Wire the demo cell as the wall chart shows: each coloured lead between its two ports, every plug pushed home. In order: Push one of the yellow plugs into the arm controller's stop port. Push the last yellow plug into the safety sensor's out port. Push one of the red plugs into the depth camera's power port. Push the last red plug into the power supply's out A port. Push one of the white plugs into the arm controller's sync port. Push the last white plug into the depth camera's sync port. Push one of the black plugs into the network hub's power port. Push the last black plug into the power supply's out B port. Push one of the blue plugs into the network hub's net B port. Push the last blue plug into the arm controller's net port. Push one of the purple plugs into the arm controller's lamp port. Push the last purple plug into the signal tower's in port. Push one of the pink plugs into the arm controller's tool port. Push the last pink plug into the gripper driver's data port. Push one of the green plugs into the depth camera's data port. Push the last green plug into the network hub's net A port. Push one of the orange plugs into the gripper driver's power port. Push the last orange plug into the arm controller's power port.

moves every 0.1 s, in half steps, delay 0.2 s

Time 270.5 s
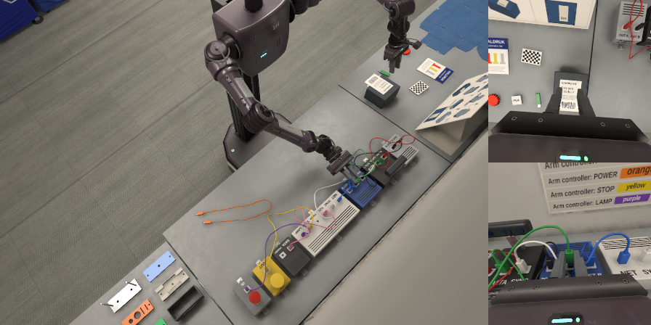C562 R586842397564527428425500433015e484766434 L639812520517597482426500433029e599748600

R498512502
R496518500
R496520502
R498524502
R498524502502498502500e500526510
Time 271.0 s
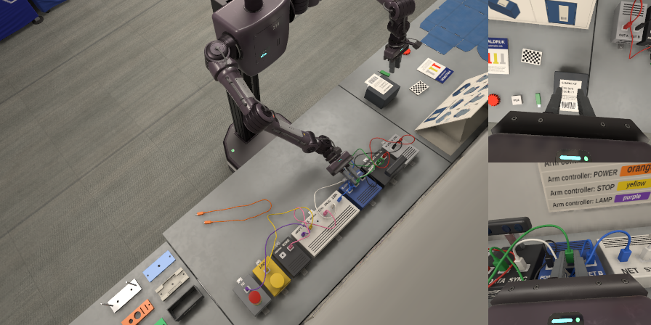C562 R586844397564527428425500434015e484768435 L639811520517597482426500433029e599748600

R498522500e494526506
R498510500
R498504500
R498502502
hold
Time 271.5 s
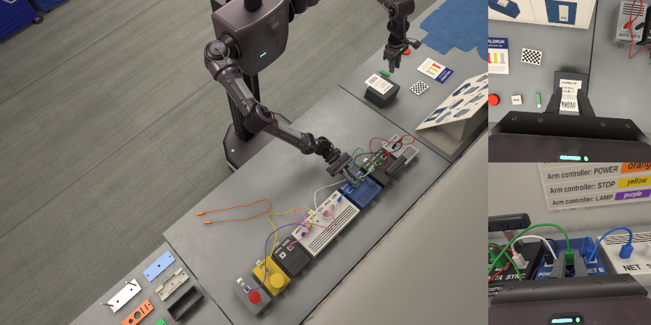C562 R586846397564526428426500433015e484771436 L639812520517597482426500433029e599748599

hold
R498502502500500500515
R498502502500500500514
hold
hold
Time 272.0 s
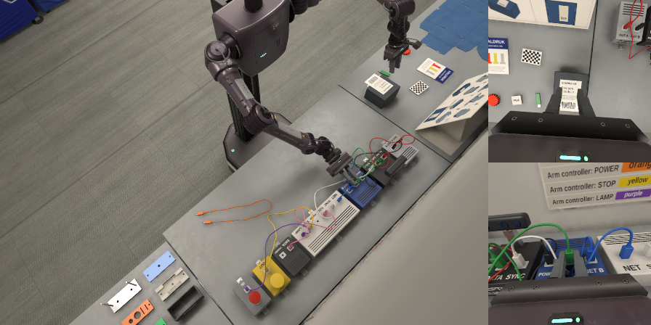C562 R586846397564527428425500433015e484771435 L639812520517597482426500433029e599748600

hold
hold
R494498502
R485492511504498502500
R473486527506496504500
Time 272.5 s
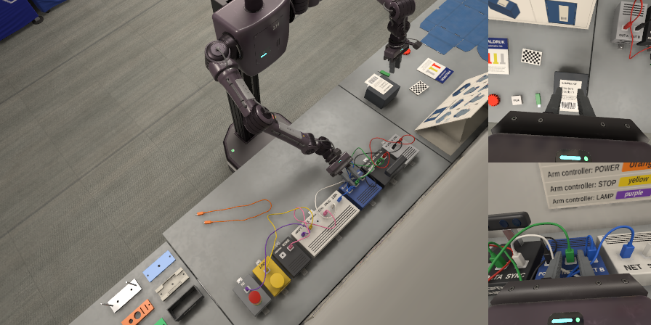C562 R586847398564527428426500433030e484771435 L639812520517597482426500433029e599748600

R452474550508494508500
R433464567511492513500
R419458564515488515500
R412460552517488517500
R403470526517486521500
